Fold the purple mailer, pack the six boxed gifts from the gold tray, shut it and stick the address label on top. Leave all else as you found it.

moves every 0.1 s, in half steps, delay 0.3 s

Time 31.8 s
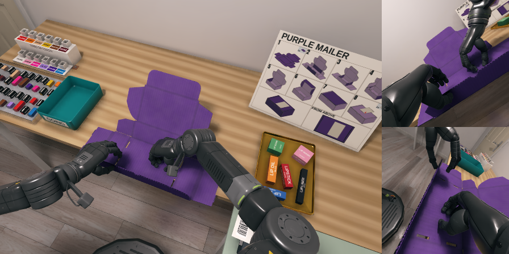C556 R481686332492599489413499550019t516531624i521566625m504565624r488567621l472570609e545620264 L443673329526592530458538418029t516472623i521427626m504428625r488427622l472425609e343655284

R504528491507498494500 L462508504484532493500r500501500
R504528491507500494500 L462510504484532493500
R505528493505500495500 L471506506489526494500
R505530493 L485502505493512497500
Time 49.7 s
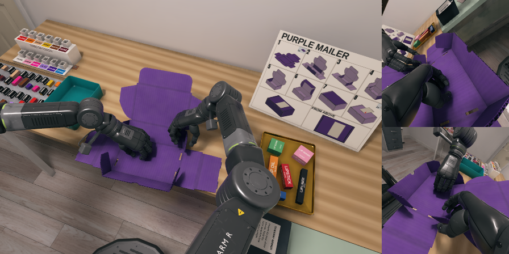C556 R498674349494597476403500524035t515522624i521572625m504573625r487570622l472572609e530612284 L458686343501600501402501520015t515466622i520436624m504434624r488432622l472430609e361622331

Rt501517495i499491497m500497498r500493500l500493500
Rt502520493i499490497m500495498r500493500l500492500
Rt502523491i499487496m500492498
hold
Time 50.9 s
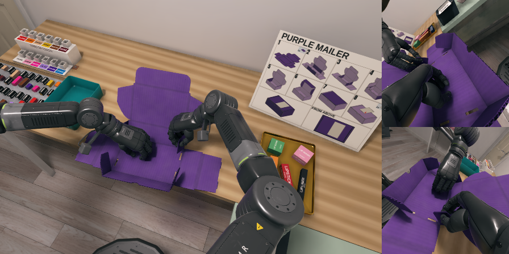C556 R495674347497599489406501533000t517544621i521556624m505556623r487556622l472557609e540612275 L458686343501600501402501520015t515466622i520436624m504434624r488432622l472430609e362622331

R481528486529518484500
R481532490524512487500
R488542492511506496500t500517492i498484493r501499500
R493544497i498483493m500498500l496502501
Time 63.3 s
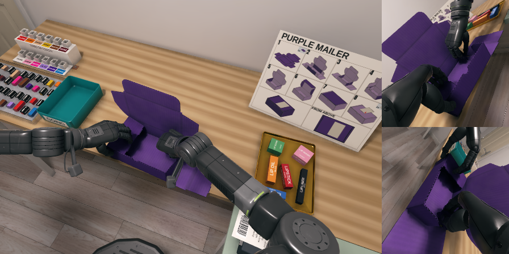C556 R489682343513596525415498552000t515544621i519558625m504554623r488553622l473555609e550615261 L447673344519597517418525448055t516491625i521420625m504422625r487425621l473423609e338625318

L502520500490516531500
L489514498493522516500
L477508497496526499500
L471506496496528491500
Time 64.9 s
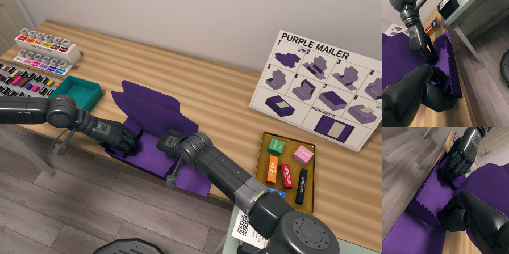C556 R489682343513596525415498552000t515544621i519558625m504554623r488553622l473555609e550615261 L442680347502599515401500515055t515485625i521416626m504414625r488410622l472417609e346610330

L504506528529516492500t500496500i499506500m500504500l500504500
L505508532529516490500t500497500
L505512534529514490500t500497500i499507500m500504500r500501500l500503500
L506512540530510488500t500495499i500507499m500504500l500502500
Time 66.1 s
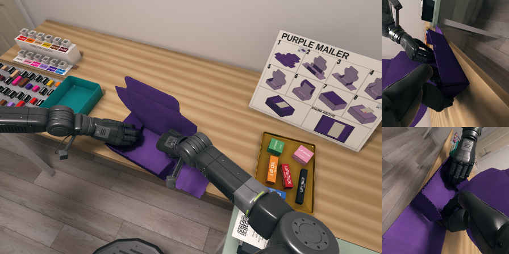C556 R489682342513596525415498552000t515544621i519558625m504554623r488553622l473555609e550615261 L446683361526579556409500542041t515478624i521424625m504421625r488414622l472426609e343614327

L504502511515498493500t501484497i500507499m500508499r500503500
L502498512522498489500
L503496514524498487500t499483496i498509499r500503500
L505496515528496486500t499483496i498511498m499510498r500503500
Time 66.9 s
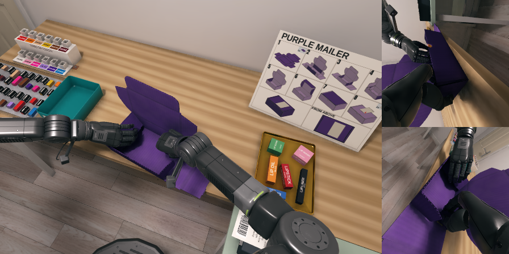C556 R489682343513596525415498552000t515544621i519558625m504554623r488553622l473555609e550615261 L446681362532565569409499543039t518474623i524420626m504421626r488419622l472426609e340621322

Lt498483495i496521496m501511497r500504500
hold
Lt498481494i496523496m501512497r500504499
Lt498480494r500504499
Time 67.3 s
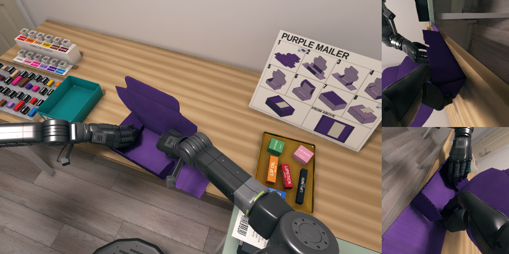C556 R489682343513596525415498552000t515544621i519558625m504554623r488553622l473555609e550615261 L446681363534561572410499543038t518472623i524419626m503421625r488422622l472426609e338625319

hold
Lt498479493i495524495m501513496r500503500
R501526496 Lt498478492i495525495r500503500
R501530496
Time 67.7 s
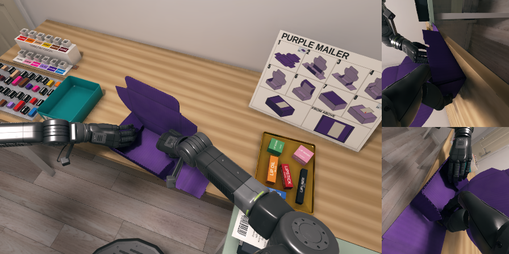C556 R489682343513596525415498552000t515544621i519558625m504554623r488553622l473555609e550615261 L446681363534561572410499543037t518472623i525419626m503421625r488427621l472426609e338624319

R503532495 Lr500503500
R503532493
Lm502514497r500500501
Lr499497501
hold
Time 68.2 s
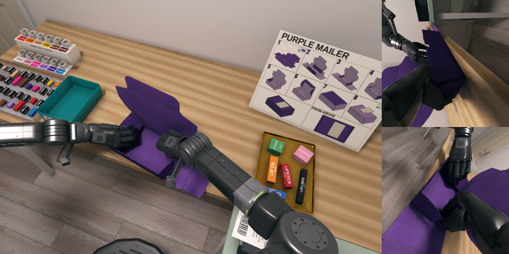C556 R489682343513596525415498552000t515544621i519558625m504554623r488553622l473555609e549615261 L445681363534561572410499543036t517472623i525419626m503421625r488431621l472426609e339625319

L508494511507494494500
Le500544469
Le500554461
Lt498478493i495526495m502514496r501501500e503558456
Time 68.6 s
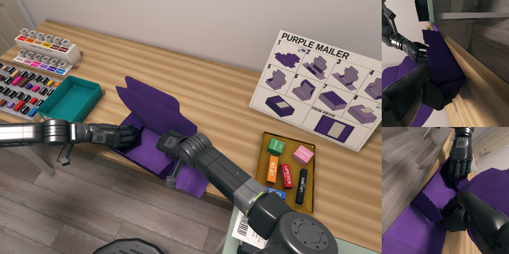C556 R489683343513596525415498552000t515544621i519558625m504554623r488553622l473555609e549615261 L445681363534560572410499543036t518472623i525419626m504421625r487429622l472426609e338625319

Le505560454
Le508560451
Le509554457
Li494526494r500499500
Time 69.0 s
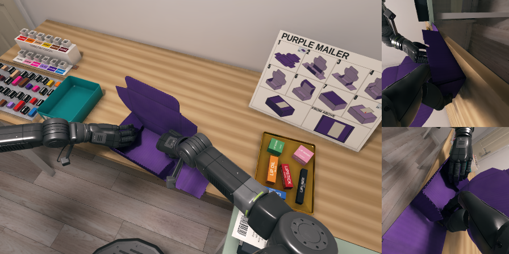C556 R489683343513596525415498552000t515544621i519558625m504554623r488553622l473555609e549615261 L445681363534560572410499543036t518472623i525419626m504421625r488429622l472426609e338629315

hold
Li494524495
hold
Lr500501499
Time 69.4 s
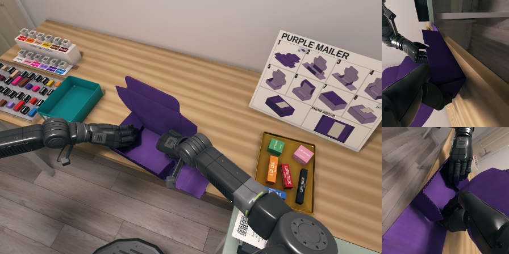C556 R489683343513596525415498552000t515544621i519558625m504554623r488553622l473555609e549616261 L446681363534560572410499543036t517472623i525419626m504422625r488429622l472426609e339636310

L510494508t497486496i494521496m502510497
L511496504t496492498i495517497m501508498
L513498503t498496499i497508499m501504499
Lt501499500i501500500m500500501r500499501
Lt502500500i500499500m500499500r500498501l500499500
Lt501500500i500499500m500498500r500497501l500498500
Lt500501500i499499500m500498500r500497500l500497500
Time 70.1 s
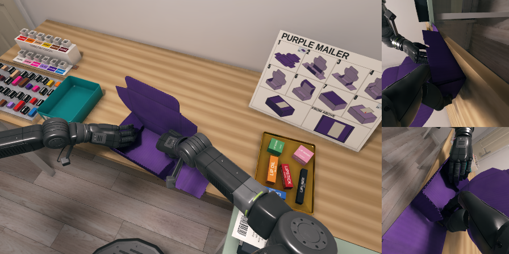C556 R489683343513596525415498552000t515544621i519558625m504554623r488553622l473555609e549616261 L446681363534560572410499544039t516474623i524418626m504421625r488430621l472426609e339636310

Lt500502500i499499500m500497500r500496500l500496500
Lt501503500i499498500m500496500r500496500l500496500
hold
L516500509502500498500m500499500
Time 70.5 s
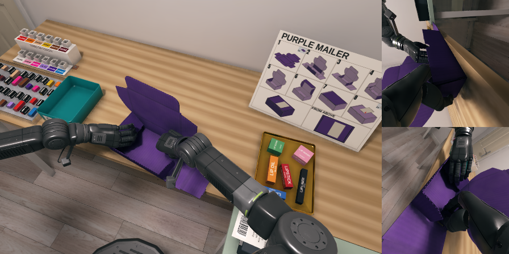C556 R489683343513596525415498552000t515544621i519558625m504554623r488553622l473555609e549616261 L446681363534558574410499543044t517476623i526414626m504419625r488427622l472424609e339637309

L523498520500508498500m500501500
L529496531500514500500m500503500
L528494535500514500500e526452554
L518496529500510500500t500498500i500501500e520468535
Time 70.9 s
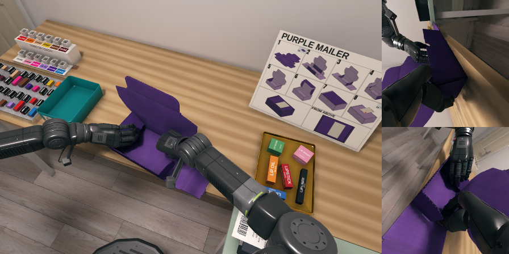C556 R489683343513596525415498552000t515544621i519558625m504554623r488553622l473555609e549616261 L447680364536557573410500544050t518479623i525412626m504415625r488423622l472420609e339636310

Li500502500m500501500e510484516
L501498506
Li499503500
Lt499497500
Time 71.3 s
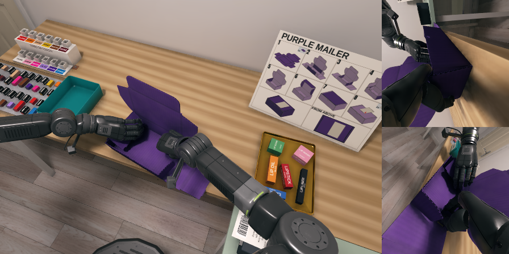C556 R489683343513596525415498552000t516544621i519558625m504554623r488553622l473555609e549616261 L451680369543557570415500553049t518479623i525412626m504418625r488423622l472420609e343627320

L501506506502500500500i499504501
L500516508502504498500t499499500r500499500l500498500
L500522508504504499500t498507501i497503501m500499500r500494500l500495500
L503524504505500503500t498510501i496503500m501500500r500495500l500496500
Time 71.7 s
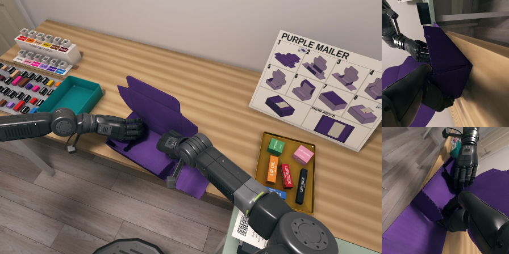C556 R489683343513596525415498552000t516544621i519558625m504554623r488553622l473555609e549616261 L451680369543557570415500553049t518478623i526412625m504418625r488423622l472420609e343626321

L504526499506500507500t497516501i496498499m501496500r500492500l501497500
L505530497508500509500t498514500i496497499e514496509
L507530494508500507500t498511499i497496499m501496500l501499500e511500506
Lt499506499i500498500l500499500e508508500
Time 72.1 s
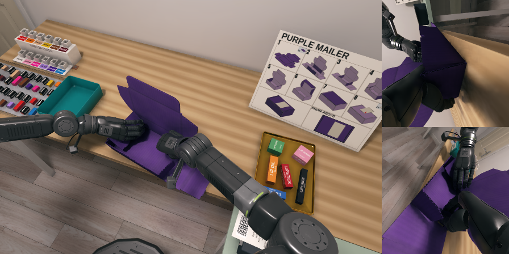C556 R489683342513596525415498552000t516544621i519558625m504554623r488553622l473555609e549616261 L452682370544555571416498554055t516485624i523414626m503416625r488418622l472416609e345627321

Lt501499500i501500500m501500500r500501500l499498500
L504526499t502491501i501503500m500503500r500503500l499500500
Lt502487501i501505500m500504500
hold
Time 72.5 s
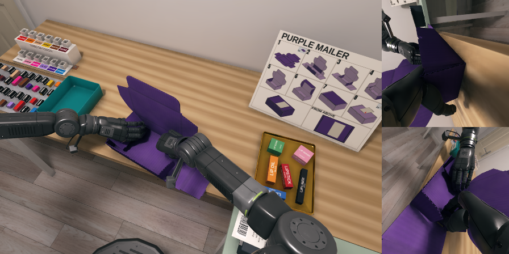C556 R489683343513596525415498552000t516544621i519558625m504554623r488553622l473555609e549616261 L452682370543556571417494555073t513498624i520410625m504411625r488414622l473415609e346623324

hold
Lt501497500i500500501m500502500
Lt501500500i500498500m500501500
Lt500502500
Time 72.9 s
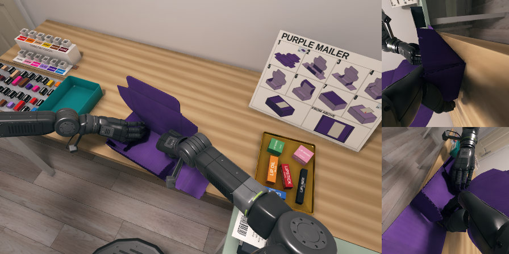C556 R489683343513596525415498552000t516544621i519558625m504554623r488553622l473555609e549616261 L452683370543557570417494556060t515489624i521415625m504413625r488417622l472415609e346621325

Lt500503501i500498500
Lt500501500
R503530493 L504518499502492498500i499500500m500501500
R503534493 L504508499495492495500t501499500i500499500m500497500r500497500l500498500
R503538493 L505496503494494493500i501500500
R503536495 L503486505495494495500i501500500
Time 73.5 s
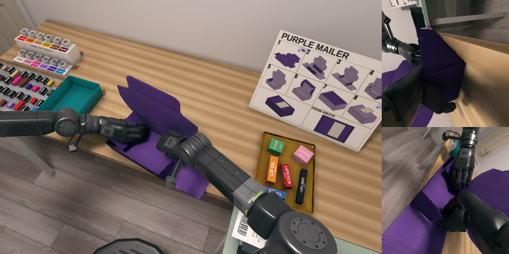C556 R489683343513596525415498552000t516544621i519558625m504554623r488553622l473555609e549616261 L452682370544556570418493556066t514493625i521413626m504413625r488417622l472415609e346621325

R503536493 L503488505495496497500i500501500l500499500
Lm500501500
Lm500502500
hold
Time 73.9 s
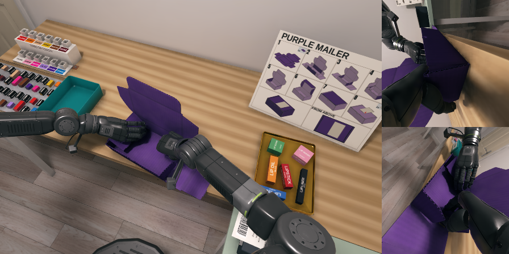C556 R489685343513596525415498552000t517544621i519558625m504554623r488553622l473555609e549617261 L453681368544560567417499555067t515493624i522412626m504410625r488414622l472413609e346622325

R503530495
Lt499500499
L498502502
L497502505
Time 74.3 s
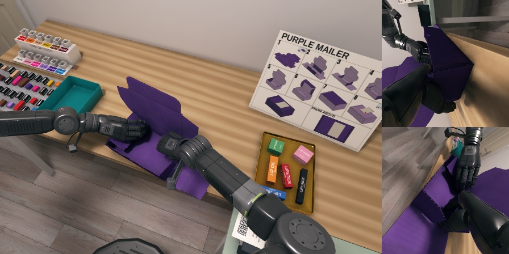C556 R489685343513596525414498552000t517544621i519558625m504554623r488553622l473555609e549617261 L453680369544560567416500554066t515492624i521413626m504411625r488414622l472412609e346622325

Lt500501500m500501500
hold
Lm500502500
hold
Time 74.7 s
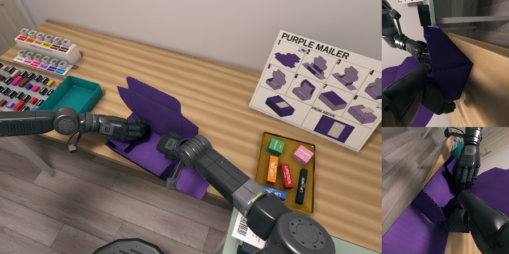C556 R489685343513596525414498552000t517544621i519558625m504554623r488553622l473555609e549617261 L453681369543560567416500554066t514492624i521413626m504411625r488414622l472412609e345622325

Li500502500
Le499508494
Le497524484
Lm501503500e497538474
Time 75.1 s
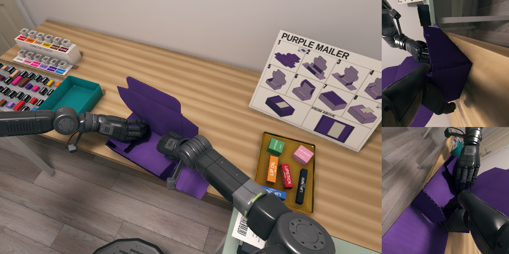C556 R489685343513596525414498552000t517544621i519558625m504554623r488553622l473555609e549617261 L452681369543560567416500554067t514493624i521412626m504411626r488414622l472412609e345622324

Le498544470
Le502546469
Li499502500e504546469
Le507544466
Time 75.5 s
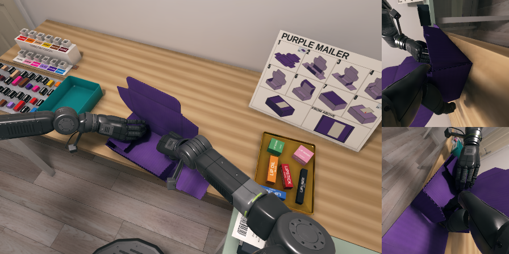C556 R489685343513596525414498552000t517544621i519558625m504553623r488553622l473555609e549617261 L452681369543560567416500554066t514493624i522413626m504411626r488414622l472412609e345627321

Le511544465
Lm500502500e515546464
Le519546463
L500500502i500503500e522544461
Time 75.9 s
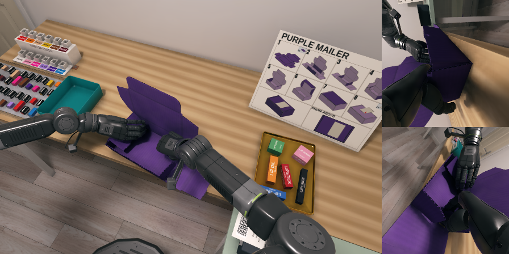C556 R489685343513596525414498552000t517544621i519558625m504553623r488553622l473555609e549617261 L452681369543560567416500554066t514493624i521413626m504412626r488414622l472412609e346636315

Le525540462
L498502502e517526474
Le506510491
hold
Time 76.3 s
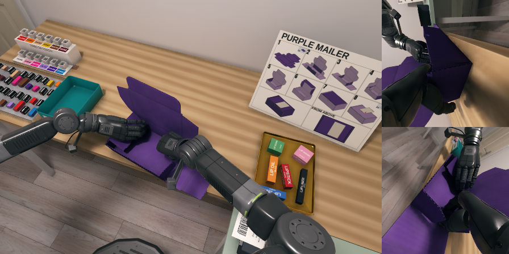C556 R489685343512596525414498552000t517544621i519558625m504553623r488553622l473555609e549617261 L452681369544560567416500554066t514493624i521413626m504412626r488414622l472412609e350646307

hold
Lm500502499
L500498502498498500500i499501500m500501499r500499500l500499500
L502492498485494499500t500502500i499499500m500499499r500498500l500498500
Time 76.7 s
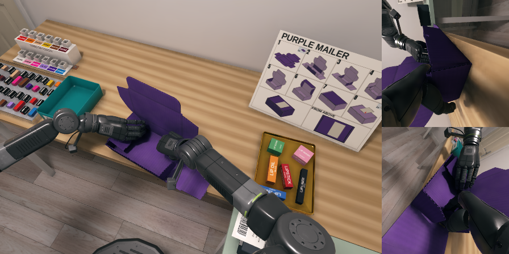C556 R489685343512596525414498552000t517544621i519558625m504553623r488553622l473555609e549617261 L452681369543560567416500554066t514493624i521414626m504412626r488414622l472412609e353649303

L505484493471488496500t500501500i499500500m500501500r500499500l500499500
L504480491466486495500t500506500i500496500m500496500r500493500l500495498
L504480491464486495500t501503500i500498500m501499500r500497500l500497499
L504482491465486497500t501507501i500493500m501494501r500493500l500494498
L504482491466486495500t501501501i500497500m500498501r500499500l501499500
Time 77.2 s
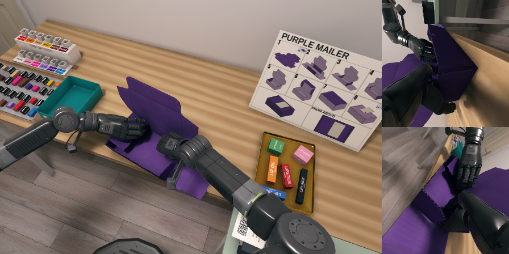C556 R489685343512596525414498552000t517544621i519557625m504553623r488553622l473555609e549617261 L453679368541566563413506550068t514494624i521412626m504411625r488413622l472410609e353649304

L501482494467486491500t500504500i500495499m500495500r500495500l501497499
L495486497468486486500i500498500
L489488498472486481500i500498500
L487488499473486477500
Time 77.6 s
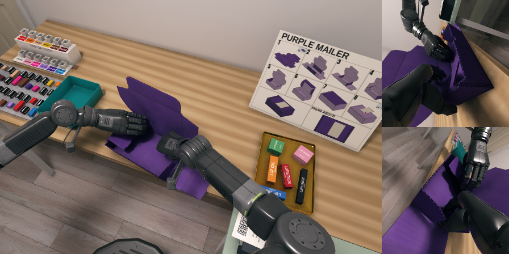C556 R489685343513596525414498552000t517544621i519557625m504553623r488553622l473555609e549617261 L453676365538579548409521536079t515500625i521406626m504407626r488407622l472405607e355649305

L486488501475486477500
L486488501475484477500
L486490501475484479500
L486490501473484479500
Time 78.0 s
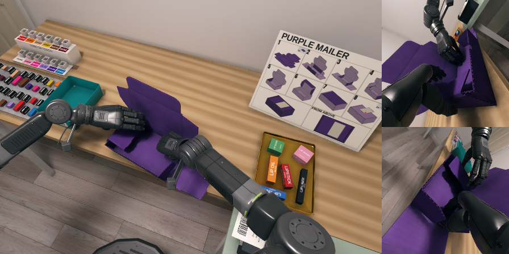C556 R489685343512596525414498552000t517544621i519557625m504553623r488553622l473555609e549617261 L452673363544583535410539521083t515502624i521404626m504404625r488404622l473405607e353650303

L484492501475484479500
L484494503477482480500
L486496503480474484500
L488498502485470487500
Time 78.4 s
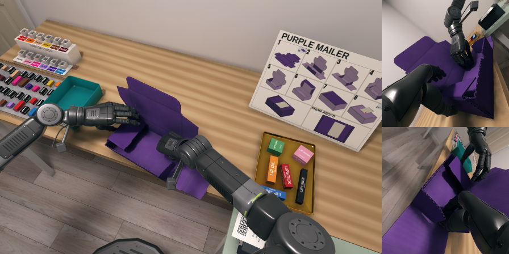C556 R489685343513596525414498552000t517544621i519557625m504553623r488553622l473555609e549617261 L449670363555580525417556501083t515502624i521404626m504404625r488404622l473405607e351653297

L488500502485468489500
L489500504485466489500
L489500506486466491500
L491502506486468491500e526528448
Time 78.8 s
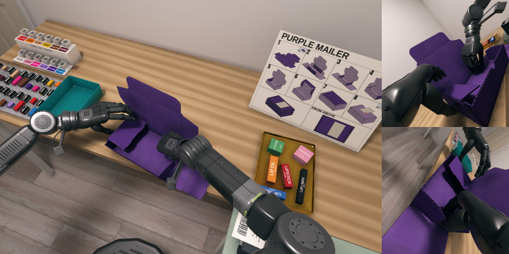C556 R489685343513596525414498552000t517544621i519557625m504553623r488553622l473555609e549617261 L446669362561576524427565478083t515502624i521404626m504404625r488404622l473405607e349655290

L491502506485468497500e550536438
L491502504484466503500
L491504506485466505500
L491506508483466508500e568522455
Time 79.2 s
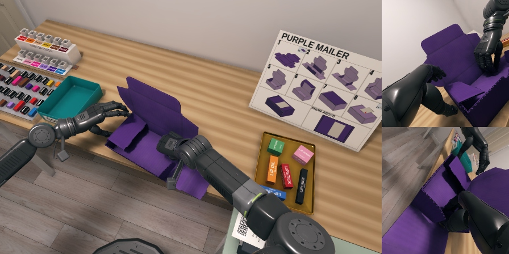C556 R489685343513596525414498552000t517544621i519557625m504553623r488553622l473555609e549617261 L443668363560574531441567455083t515502624i521404626m504404625r488404622l473405607e350659281

L491506508484468510500e559514469
L493508508482472510500e551510481
L497510507476484513500e520502518
L502508508471496516500e486490560
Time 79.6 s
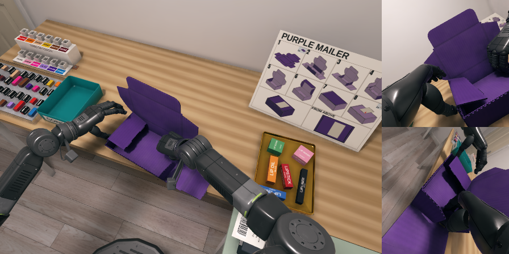C556 R489685343512596525414498552000t517544621i519558625m504553623r488553622l473555609e549617261 L440669364550579536454559434083t515502624i521404626m504404625r488404622l473405607e365666269

L500510508467502519500e477484576
L501512506469504519500e494484567
L503508504480504510500
L502502502493502504500
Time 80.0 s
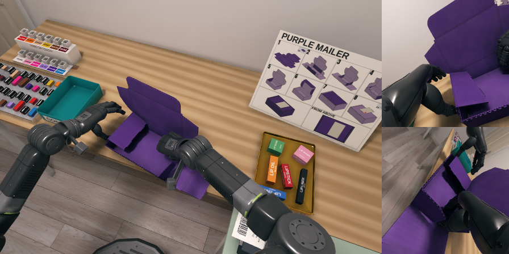C556 R489685343512596525414498552000t517544621i519558625m504554623r488553622l473555609e549617261 L439671365538589527458542420083t515502624i521404626m504404625r488404622l473405607e369666272

L500502502
hold
L498502500
R503536495 L488502482500498502500
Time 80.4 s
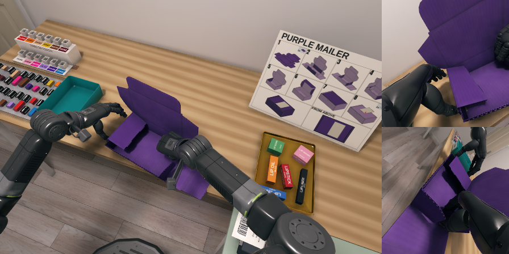C556 R489685343512596525414498552000t517544621i519557625m504553623r488553622l473555609e549617261 L439673364530594512454526415083t515502624i521404626m504404625r488404622l473405607e369664282

R503540495 L478504466501496504500
R503542493 L478504462503494505500
L485504468501492506500
L497506478499482506500e508506472
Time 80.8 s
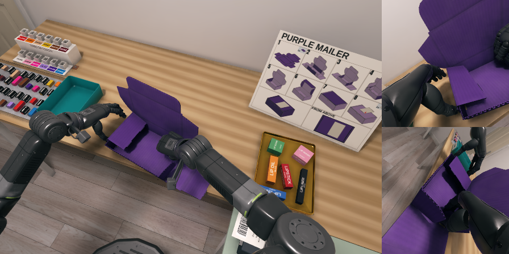C556 R489685343512596525414497552000t517544621i519557625m504553623r488553622l473555609e549617261 L438673363530595513454526415083t515502624i521404626m504404625r488404622l473405607e368664280

L507504486500472508500e521506481
L512502491500468508500e528506488
L513500495502468508500e532504495
L515498505499478506500e527502511
